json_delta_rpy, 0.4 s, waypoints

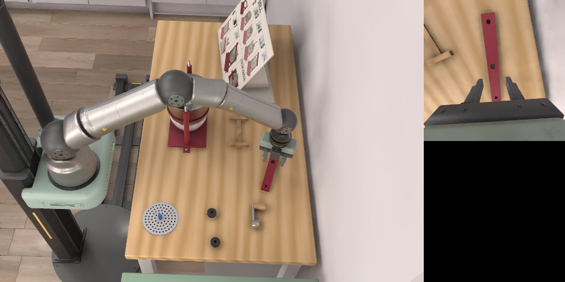R 694 86 58, -1 0 -100, 96 -29 -1, 50. Base. Camera 464 -736 1350, 1 57 -82, 100 2 3

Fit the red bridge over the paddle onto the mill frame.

{"arm": {"position": {"x": -0.7, "y": 1.1, "z": -6.6}, "rotation": {"roll": 0.0, "pitch": -0.1, "yaw": 0.0}}, "base": {"forward": 0.0, "left": 0.3, "turn_left": 0.0}}
